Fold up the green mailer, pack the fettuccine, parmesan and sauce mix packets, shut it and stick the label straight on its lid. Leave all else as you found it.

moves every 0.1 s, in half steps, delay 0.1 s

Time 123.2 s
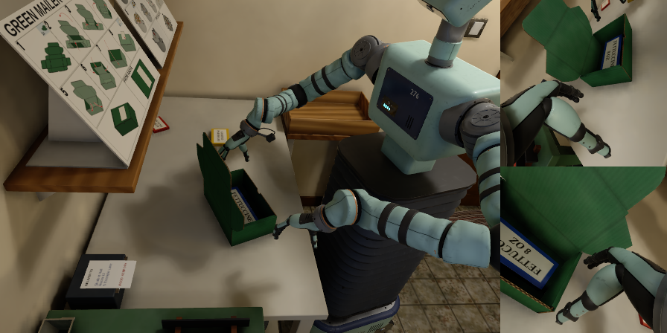C540 R496677476500600501406501467081t513490603i518589604m504589605e556647546 L541672389500600500595500468081t512510603i517411604m503410605e614602334

R479498601500510500500
R478498604500510500500
R478498602500510500500
R479498601503510501500
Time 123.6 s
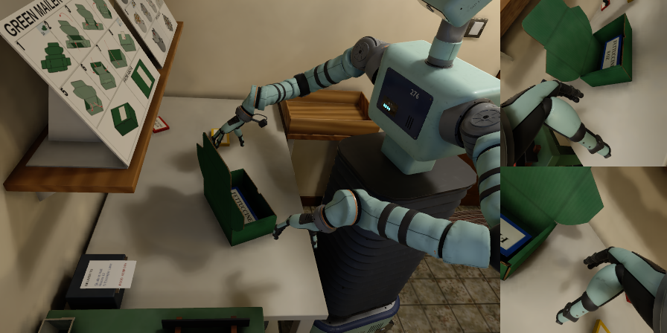C540 R491677499501600500403501474081t513490603i518589604m504589605e562642561 L541672389500600500595500468081t512510603i517411604m503410605e614602334

R480498603503512501500
R478498602500512500500
R478496602500510500500
R479498601501510502500
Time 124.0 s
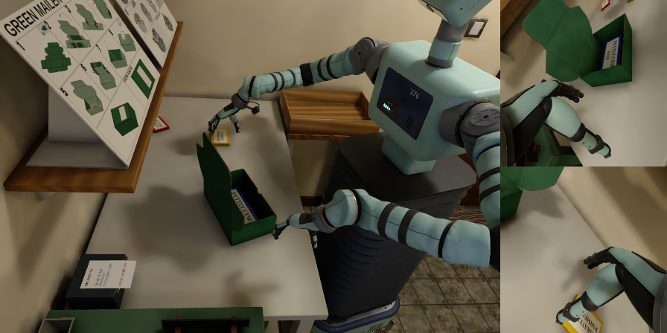C540 R486677519501600500402501482081t513490603i518589604m504589605e566638569 L541672389500600500595500468081t512510603i517411604m503410605e614602334

R480502599501510502500
R482514590500510500500
R485530575502508499500
R492550543
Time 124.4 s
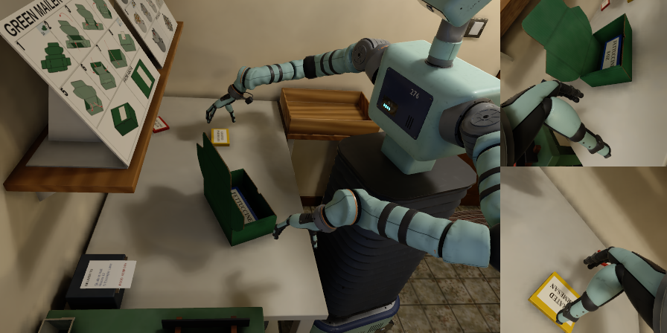C540 R482681542501600500401501489081t513490603i518589604m504589605e571632576 L541672389500600500595500468081t512510603i517411604m503410605e614602334

R500562516
R502542503
hold
hold
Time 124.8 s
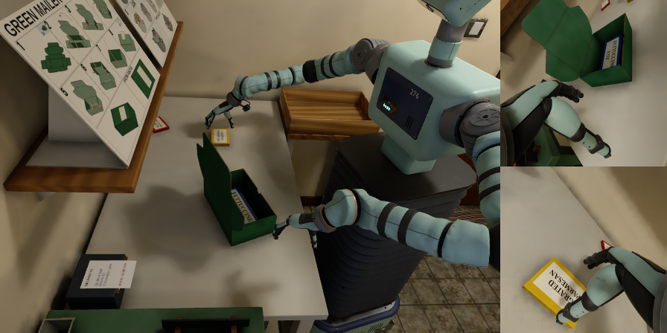C540 R481690544501600501401501489081t513490603i518589604m504589605e572636574 L541672389500600500595500468081t512510603i517411604m503410605e613602334

R503496498
hold
hold
R502496496
hold
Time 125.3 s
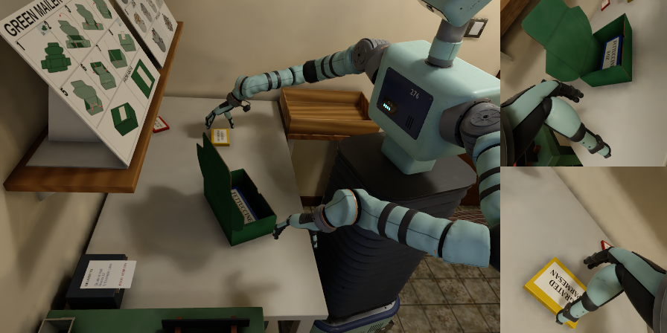C540 R481690544501600501401501489081t513490603i518589604m504589605e572636574 L541672389500600500595500468081t512510603i517411604m503410605e614602334

R502496496
hold
hold
R504516502498502501500
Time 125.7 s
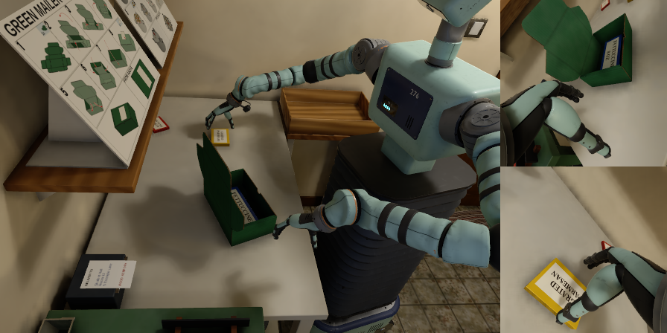C540 R481690543501600501401501489081t513490603i518589604m504589605e572636574 L541672389500600500595500468081t512510603i517411604m503410605e614602334

R505534504
R504536502499502503500
R503530501
R503528501
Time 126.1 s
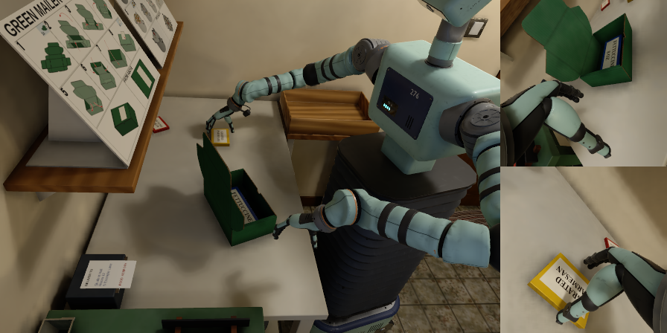C540 R482697544500600500400500491081t513490603i518589604m504589605e573640572 L541672389500600500595500468081t512510603i517411604m503410605e614602334

R502526499
R502514499
hold
hold
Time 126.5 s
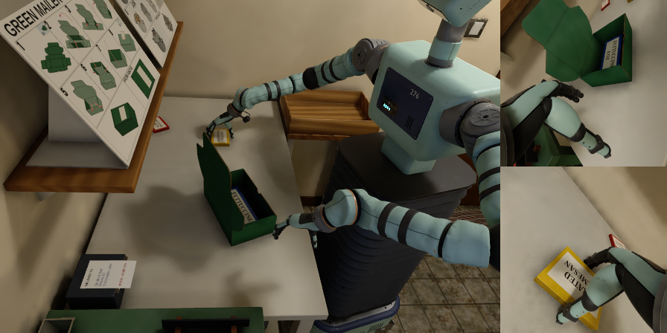C540 R482702544500600500400500491081t513490603i518589604m504589605e573642570 L541672389500600500595500468081t512510603i517411604m503410605e614602334

Rt500508502i500498501m500498500
Rt500514502i500492501m500492500
Rt500516501i500489501m500488500
Rt500512500i500491500m500488500
Rt500501500i500503499m500501500
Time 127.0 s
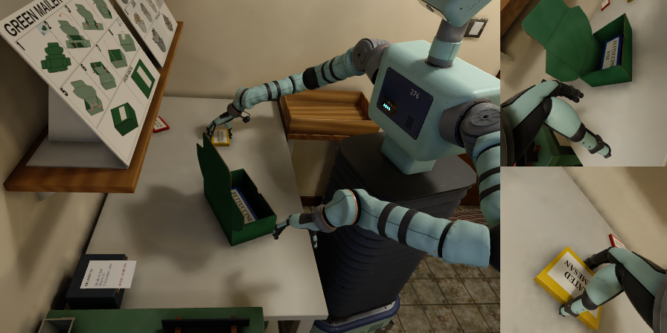C540 R482702544500600500400500491071t513498604i518582606m504582605e573642570 L541672389500600500595500468081t512510603i517411604m503410605e614602334

Rt500510501i500500501m500499500
Rt500518501i500492503m500495500
Rt501523500i500485503m500491500
Rm500490500
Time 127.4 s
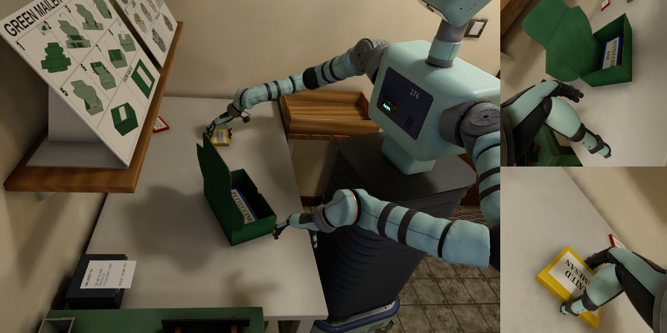C540 R482702544500600500400500491071t513501605i518585606m504584605e573642570 L541672389500600500595500468081t512510603i517411604m503410605e614602334

Rt501522499m500490500
Ri499486502
hold
R503494501
R503482501
R502462499
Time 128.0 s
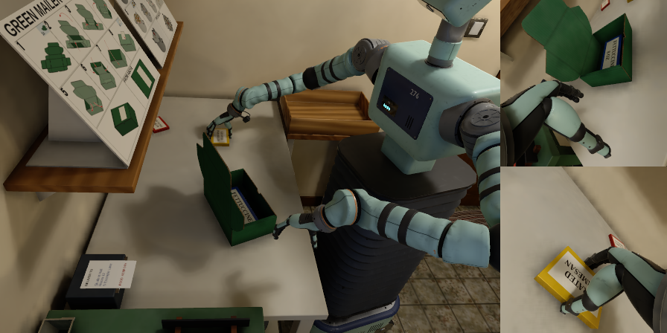C540 R482700544500600500400500491070t513500605i517583606m503583605e573641571 L541672389500600500595500468081t512510603i517411604m503410605e614602334

R503428498
R504402495500498500500
R506402478499496498500
R510418457499494498500
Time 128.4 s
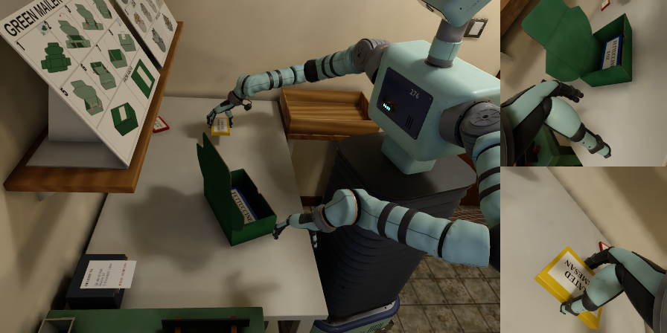C540 R482683542500600500401500490070t513500605i517583606m503583605e572634576 L541672389500600500595500468081t512510603i517411604m503410605e614602334

R516448436500490500500
R520476417500486500500
R523492411499486498500
R523494411499486498500t500523499i500488502
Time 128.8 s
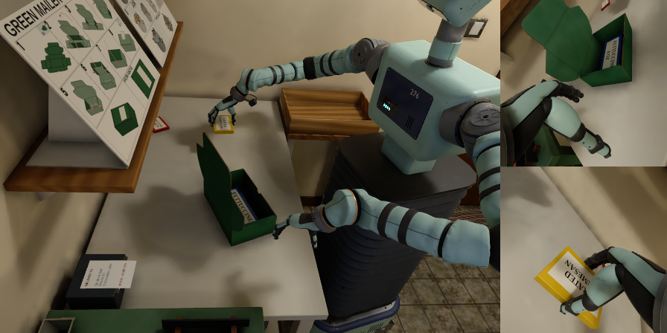C540 R486677525500600500402500481070t513500605i517583606m503583605e569634574 L541672389500600500595500468081t512510603i517411604m503410605e613602334

R521496412500486500500
R521496412500486500500
R522496414500486500500
R522496414498486501500
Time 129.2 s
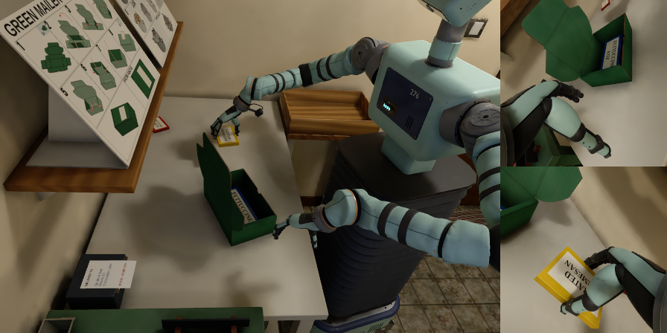C540 R490677506500600501404500471070t512500605i518583606m503583605e564639566 L541672389500600500595500468081t512510603i517411604m503410605e614602334

R521496412498486501500
R523496411500486500500
R522496414500484500500
R522498414499484498500
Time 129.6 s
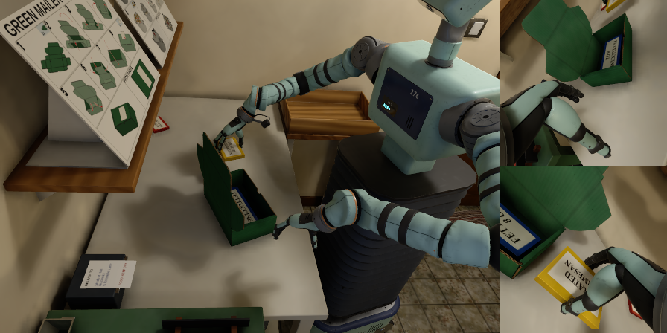C540 R494677488500600501408500462070t512500605i518583606m503583605e559642558 L541672389500600500595500468081t512510603i517411604m503410605e614602334

R522498414499486498500
R522496414498486501500
R522496414498486501500
R522496414500486500500
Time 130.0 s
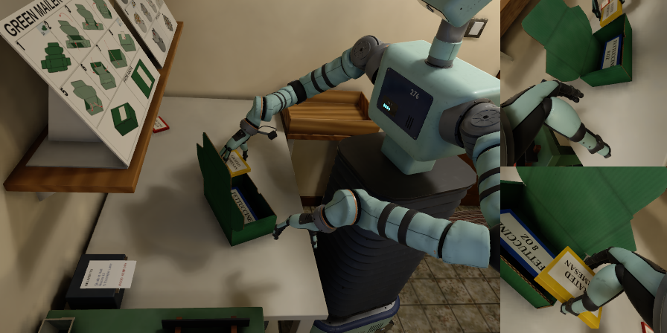C540 R499677466500600500413500450070t512500605i518583606m503583605e553647543 L541672389500600500595500468081t512510603i517411604m503410605e614602334

R522496414500486500500
R522496414498486501500
R522496414498486501500
R520496422498488501500
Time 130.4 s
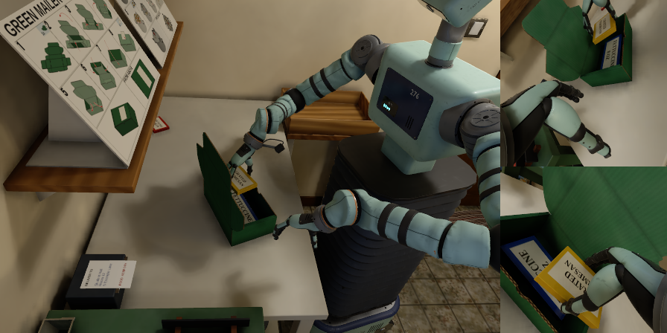C540 R503677447500600501419500441070t512500605i518583606m503583605e550648528 L541672389500600500595500468081t512510603i517411604m503410605e614602334

R515496453498492501500
hold
hold
hold
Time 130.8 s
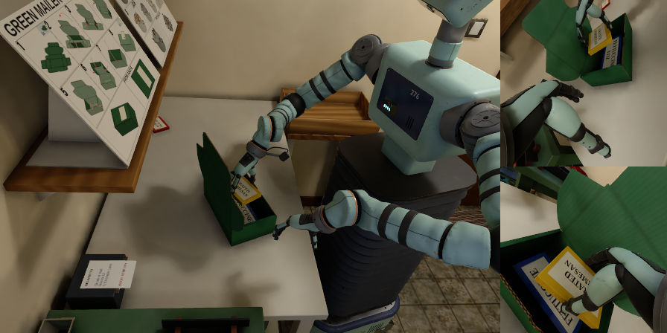C540 R505677440500600500421500439070t512500605i518583606m503583605e549648523 L541672389500600500595500468081t512510603i517411604m503410605e614602334

hold
hold
R500498504
hold
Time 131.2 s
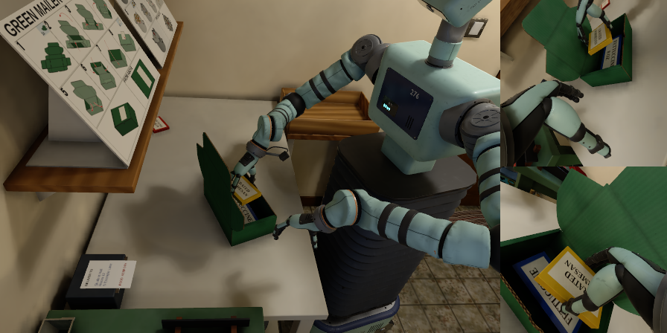C540 R505677441500600500421500439070t512500605i518583606m503583605e549648524 L541672389500600500595500468081t512510603i517411604m503410605e614602334

hold
hold
R500532500
R498566497501500497500
R498574497
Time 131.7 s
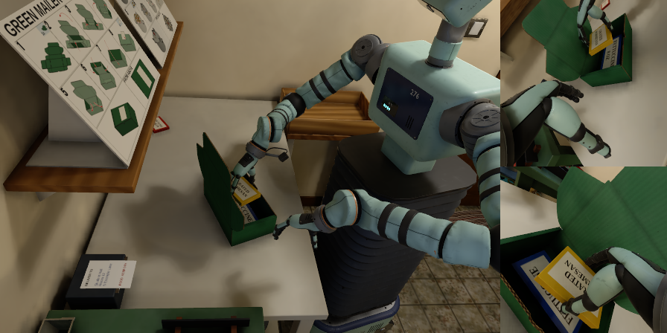C540 R504682441500600500421500439070t512500605i518583606m503583605e551649523 L541672389500600500595500468081t512510603i517411604m503410605e614602334

R498564501
R501544502i499489502
R502526503
R502512503
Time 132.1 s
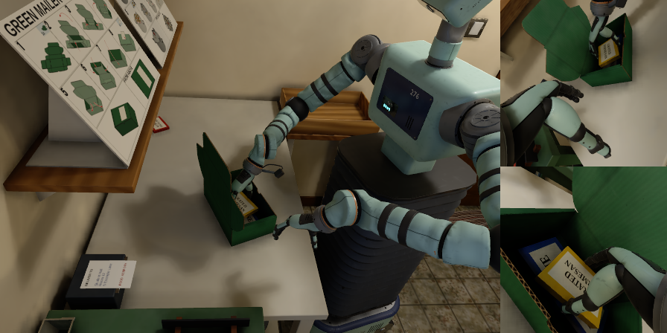C540 R504695440501600500421501439070t512501605i517584606m503583605e553652522 L541672389500600500595500468081t512510603i517411604m503410605e614602334

hold
hold
R500498500t500511500i500494501m500495500 L460498481
R500498500499500503500t500499500i500499500m500499500 L425498464
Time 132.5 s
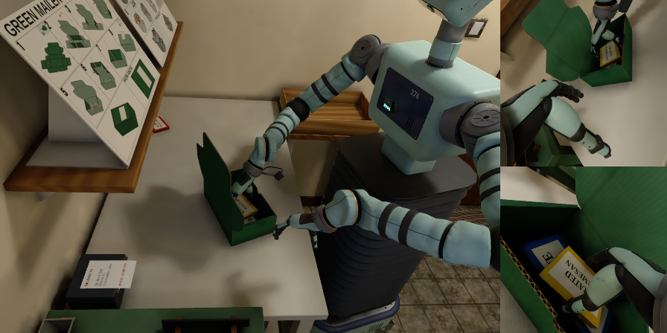C540 R504696440501600500421501439070t512501605i517584606m503583605e553652522 L540672388500600500595500468081t512510603i517411604m503410605e612602335

R500498500i500501500m500501500 L444496474
R501490502t500499500i500502500m500502500 L482494492498500501500
R503460501t500499500i500502499m500503500
R503430501i500502499m500503500
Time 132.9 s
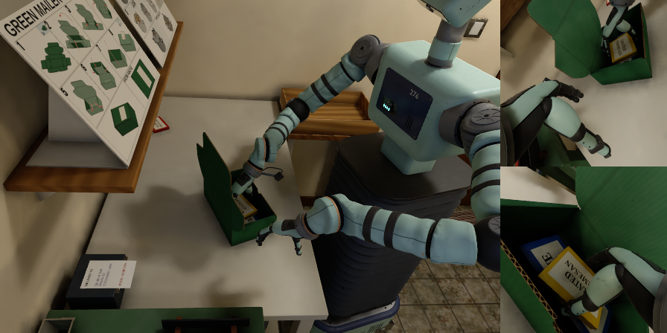C540 R504695440500600500421500439075t512498604i517586605m503585605e553651523 L530672384500600500595500468081t512510603i517411604m503410605e608601336

R503420501t500491499i500507497m500506500
R498424508500502500500i501507497m500504500
R485444538499508503500i501506498
R474468572499516503500i501502499
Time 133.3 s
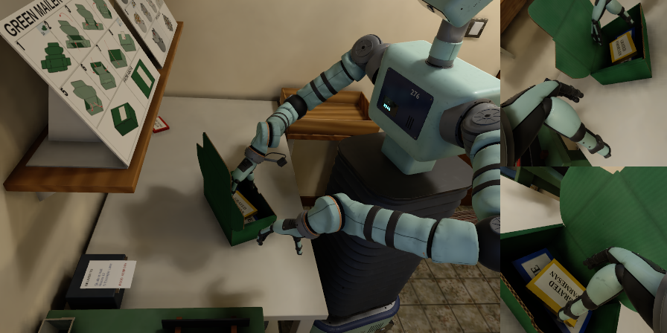C540 R503680441499600500421499439081t512491603i517587605m503590605e550649523 L530672384500600500595500468081t512510603i517411604m503410605e608601336

R469484591499522503500
R466494598500524504500t500501500
R464498599499524507500
R463498597499524507500i500503499
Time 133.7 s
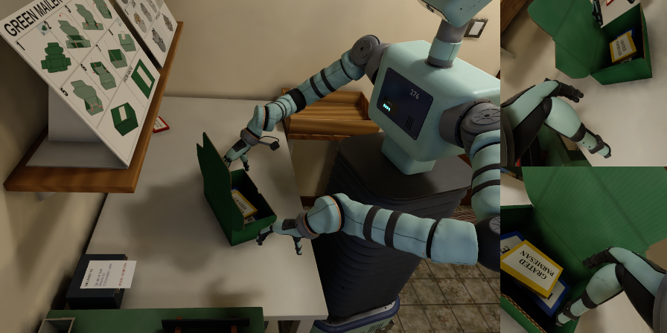C540 R496676462496600499411496454081t512490603i518586605m503590605e553648539 L530672384500600500595500468081t512510603i517411604m503410605e608601336

R460498596500524504500e511488556
R457498595500524504500
R454498593499524507500
R450496590499524507500
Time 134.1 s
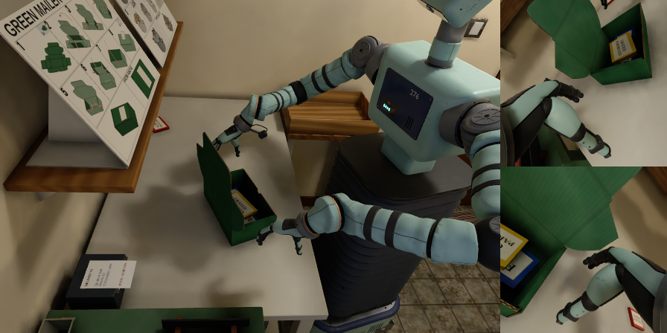C540 R486676483491600500405492471081t512490603i518588605m503590605e557646550 L530672384500600500595500468081t512510603i517411604m503410605e608601336

R446496588499524507500
R443496585500524504500
R439496583500524504500
R439496583499524507500 L500498500
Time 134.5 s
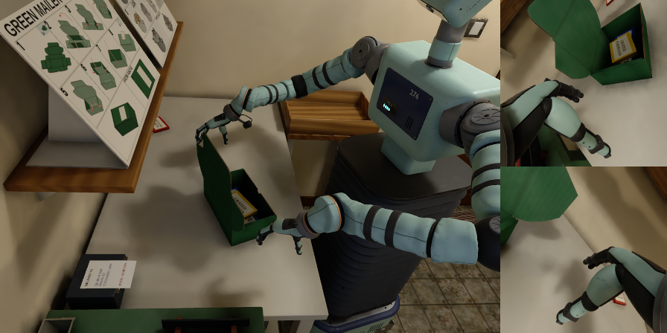C540 R475676500488599501402488486081t512490603i518588605m503590605e557643554 L530672384500600500595500468081t512510603i517411604m503410605e608601336

R439496583499524507500
R439496583499524507500
R441496582499524507500e480478497
R441496582499524507500e475476493
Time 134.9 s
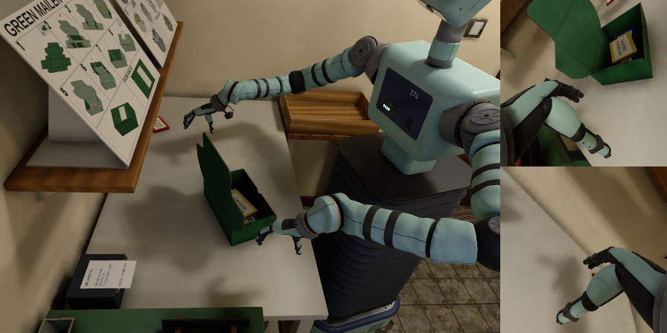C540 R459676521484599502402484507081t512490603i518588605m503590605e554639556 L530672384500600500595500468081t512510603i517411604m503410605e608601336

R439496583501524506500
R441496582501524506500
R440494580499524507500
R444496575499522507500
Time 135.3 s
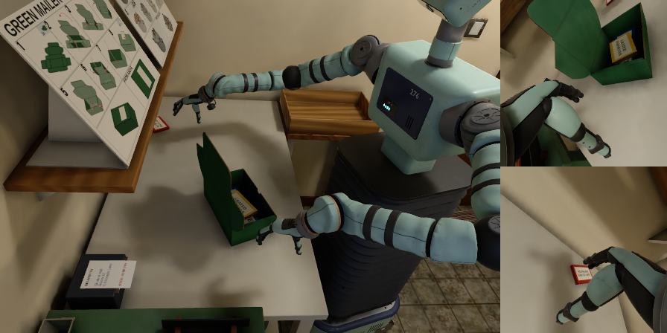C540 R446676540481598505405480525081t512490603i518588605m503590605e547633552 L530672384500600500595500468081t512510603i517411604m503410605e608601336

R468496546501514506500
R492494514
hold
R503496498
